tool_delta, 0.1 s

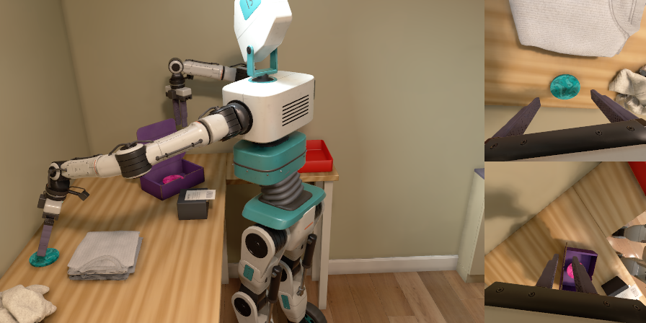R -297 634 1859, 0 100 0, 72 0 -70, 34. L -681 800 1203, -37 92 -10, 26 0 -97, 128. Base. Camera 873, -1 41 91, 100 4 0

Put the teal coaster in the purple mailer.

R500500500 L498502502499499500501 B500500500
